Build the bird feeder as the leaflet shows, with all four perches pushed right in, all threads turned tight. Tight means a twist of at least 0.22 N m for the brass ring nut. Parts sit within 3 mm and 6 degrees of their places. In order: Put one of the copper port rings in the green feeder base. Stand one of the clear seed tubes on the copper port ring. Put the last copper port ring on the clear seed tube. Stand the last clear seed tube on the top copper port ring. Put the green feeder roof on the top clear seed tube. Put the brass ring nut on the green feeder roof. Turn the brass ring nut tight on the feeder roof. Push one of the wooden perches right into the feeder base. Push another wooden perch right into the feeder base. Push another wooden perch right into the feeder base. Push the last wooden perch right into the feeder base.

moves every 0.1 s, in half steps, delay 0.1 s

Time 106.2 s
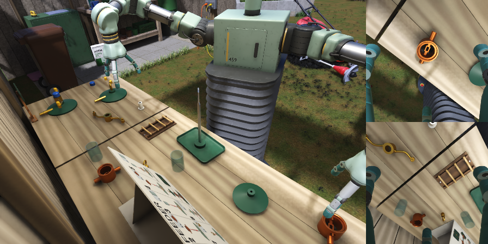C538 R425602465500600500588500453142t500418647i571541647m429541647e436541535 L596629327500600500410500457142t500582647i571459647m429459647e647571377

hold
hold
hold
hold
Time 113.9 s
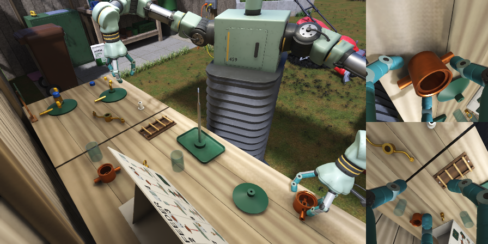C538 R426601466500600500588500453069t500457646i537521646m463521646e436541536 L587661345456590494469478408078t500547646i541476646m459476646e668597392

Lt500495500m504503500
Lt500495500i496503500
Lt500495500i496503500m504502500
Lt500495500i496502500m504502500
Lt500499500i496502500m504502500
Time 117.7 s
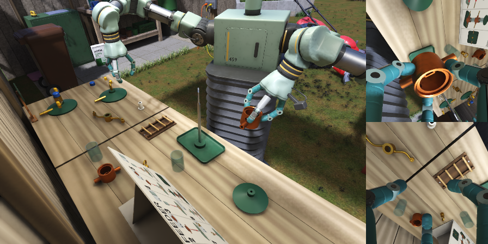C538 R426601466500600500588500453069t500457646i537521646m463521646e436541536 L548603388457590504445478419053t500539646i524486645m467482646e637577374

L425428587502514500500
L423430587500512500500
L423434589500512500500
L421438591500512500500
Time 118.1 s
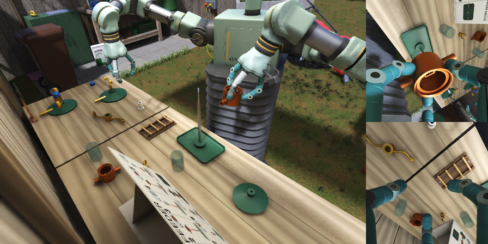C538 R426601466500600500588500453069t500457646i537521646m463521646e436541536 L535591403458591508439479424053t500539646i524486645m467482646e617567371

L419448593500514500500
L419460593500514500500
L427484581500512500500
L443506565500510502500
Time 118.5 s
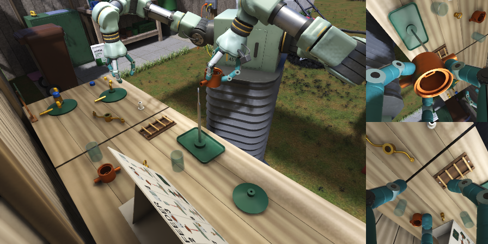C538 R426601466500600500588500453069t500457646i537521646m463521646e436541536 L520582418460591511433479428053t500539646i524486645m467482646e596558374

L466512540
hold
L500500506
hold
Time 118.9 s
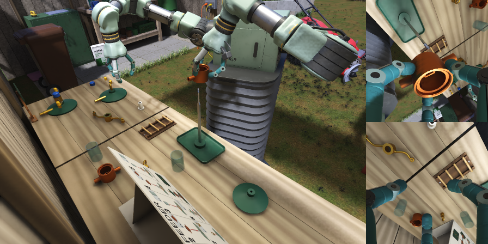C538 R426601466500600500588500453069t500457646i537521646m463521646e436540536 L512584427460591512431479431053t500539646i524486645m467482646e585558377

hold
Li488507496m517514493
L498500492502500500500
L494504474504502498500
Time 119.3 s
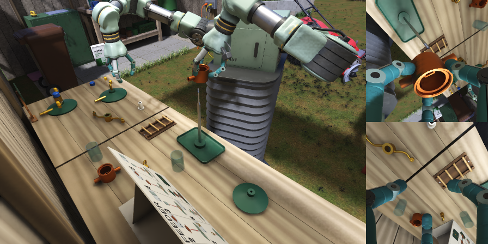C538 R426601466500600500588500453069t500457646i537521646m463521646e436540536 L512584427460591512431478431053t500539646i524486645m467482646e585558377

L490512462506504496500
L490524460506506496500
L494530472506504498500
L498528486
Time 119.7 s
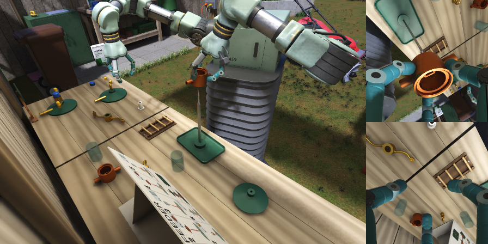C538 R426601466500600500588500453069t500457646i537521646m463521646e436540536 L511586422462591516429482432053t500539646i524486645m467482646e586560376

L502522496
L502520502
L504514502
hold
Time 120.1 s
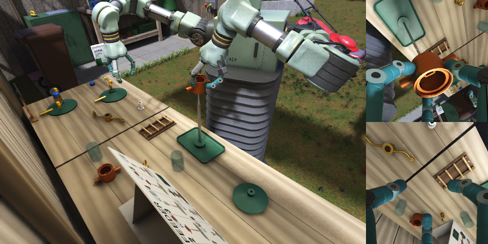C538 R426601466500600500588500453069t500457646i537521646m463521646e436541536 L510591420462591518428483433053t500539646i524486645m467482646e587564376

Li489506496m517515493
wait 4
L504498500
hold
hold
L504530500
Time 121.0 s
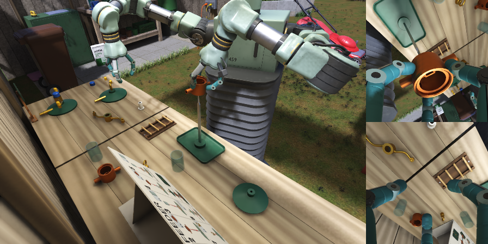C538 R426601466500600500588500453069t500457646i537521646m463521646e436540536 L510592420462591517428483432053t500539646i524486645m467482646e588565375

L504564500498500500500
L504596502
L506608500i491506496m517514493e506582498
L504610500
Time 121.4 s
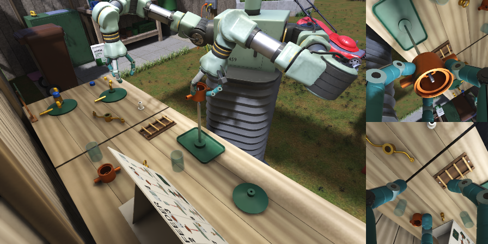C538 R426601466500600500588500453069t500457646i537521646m463521646e436540536 L510601420462591517428482433053t500539646i524486645m466482646e588571375

L504610500
L506620500500500498500i493504498
L506630502t500485496i489506495m523508494
L504618500t500487497i489505496m520506495
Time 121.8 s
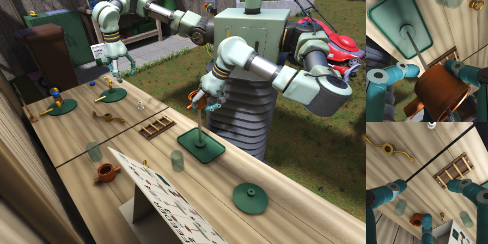C538 R426601466500600500588500453069t500457646i537521646m463521646e436540536 L510619420462591517428482433041t500533645i517491642m469487644e590585375

L504610502t500492499i490506497m511502499
L502614504t500493499i492504498m507503499
L504494504500500496500t500493499i494504499m506503499
L492498500500500498500t500494499i495503499m506503499
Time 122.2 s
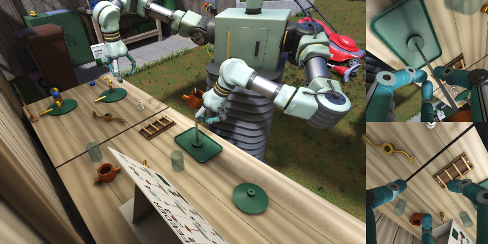C538 R427600466500600500588500453069t500457646i537521646m463521646e436540536 L511631419458589516429479433009t500519642i506496639m489494640e594594376

L488494498t500495500i495503499m505503499
Lt500495500i494503498m506503498
Lt500496500i493503498m507503498
Lt500505505i506495507m495496506
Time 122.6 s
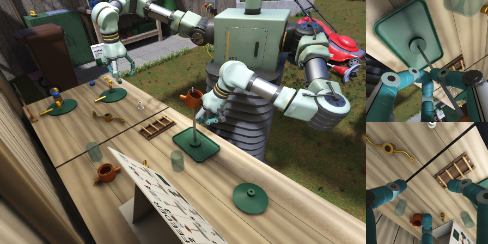C538 R426602465500600500588500453069t500457646i537521646m463521646e436540535 L510632418458589517429479433001t500512641i504499639m492497640e594595376

Lt500504505m495496506
Lt500502503i503497505m498498504
Lt500497501i499500502m502500502
Lt500495500i497502500m504502500
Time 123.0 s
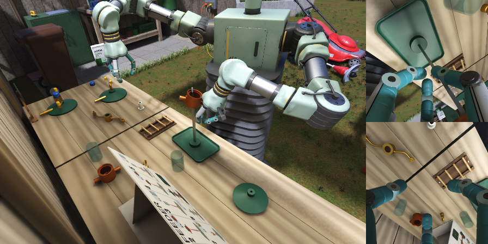C538 R427601466500600500588500453069t500457646i537521646m463521646e436540536 L510631419459590516429479433010t500516646i509495646m488493646e594594376

Lt500495500i495503500m505502500
Lt500495500m505503500
Lt500502500i504498500m498499500
Lt500511500i513492499m490494499
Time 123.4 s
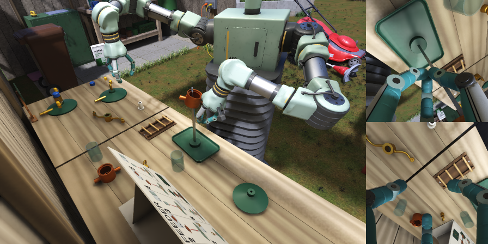C538 R426601466500600500588500453069t500457646i537521646m463521646e436540536 L510631419459590516429480433001t500510647i506497647m492495647e594594376

Lt500519500i519488499m483490499
Lt500524500i524486500m478487500
Lt500526500i525486500m476486500
Lt500526500i525486500m476486500
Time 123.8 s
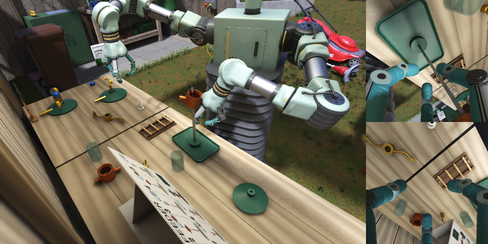C538 R426601466500600500588500453069t500457646i537521646m463521646e436540536 L510631419459590516429480433039t500529647i523487646m477487647e594594376

Lt500518500m482490500
Lm490494500
hold
hold
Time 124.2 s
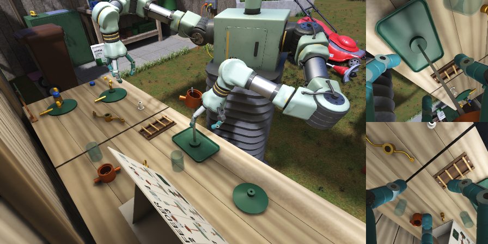C538 R426601466500600500588500453069t500457646i537521646m463521646e436540536 L510631419459590516429480433092t500554647i546473647m454473647e594594375

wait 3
L502482502
L504464500
L504448500
L506442500
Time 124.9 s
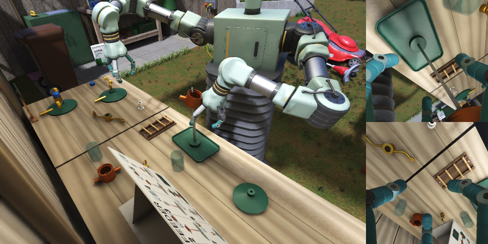C538 R426601466500600500588500453069t500457646i537521646m463521646e436540536 L510629419459590516429480433094t500555647i548473646m453473647e593592375

L506440502
L504438500
L504440500
L504440500
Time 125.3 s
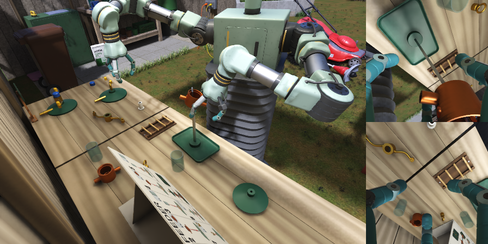C538 R426601466500600500588500453069t500457646i537521646m463521646e436540536 L510620419459590516429480433094t500555647i548473646m453473647e592586374

L504440502
L506440502t500497500i498501500m502501500
L504444502500492500500t500495500i495503500m504502500
L504452502500482500500
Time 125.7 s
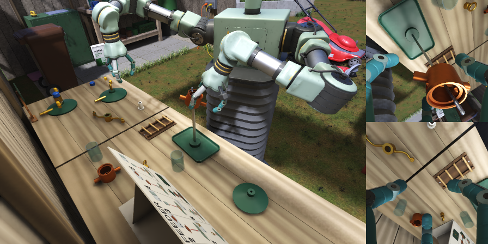C538 R426601466500600500588500453069t500457646i537521646m463521646e436540536 L511610419459590516429479433093t500555647i547473646m453473647e591579374

L502460502500470500500t500499500i498501500m502501500
L502466504500460500500t500494499i492505499m508505499
L500470506500454500500t500499500i498501500m502501500
L498472508498452500500i501499500
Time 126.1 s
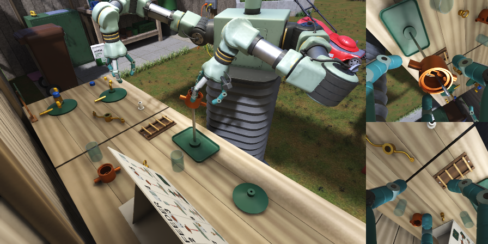C538 R426601466500600500588500453069t500457646i537521646m463521646e436540536 L511603419458590510439480423082t500550647i542476646m457475647e589573374

L496474508498452500500m497499500
L494474508498452500500
L492474510500452500500
L492476512500452500500
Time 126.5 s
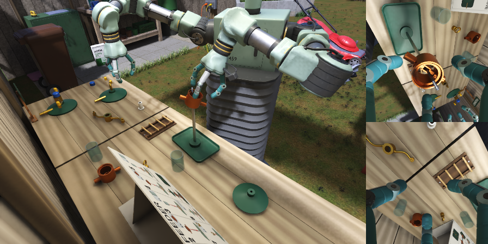C538 R426601466500600500588500453069t500457646i537521646m463521646e436540536 L509599419457590497463479410082t500549647i542475646m457476647e584567376

L490476512500452498500
L490478512498452498500
L486480514498450500500
L486482516498450500500
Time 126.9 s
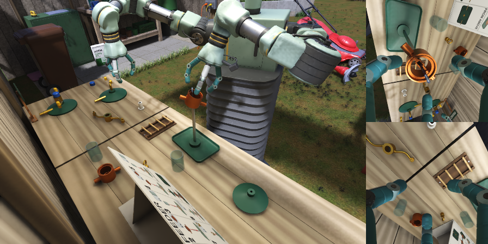C538 R426601466500600500588500453069t500457646i537521646m463521646e436540536 L507595421460590485490479403083t500550647i543475646m457476647e577560380

L484484516500452500500
L482486516500454500500
L488492512500464500500
hold
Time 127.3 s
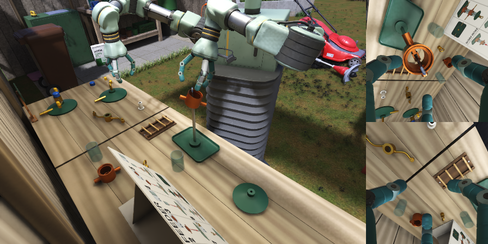C538 R426601466500600500588500453069t500457646i537521646m463521646e436540536 L504593423466590474517479404083t500550647i543475646m457476647e569553386

hold
hold
hold
hold
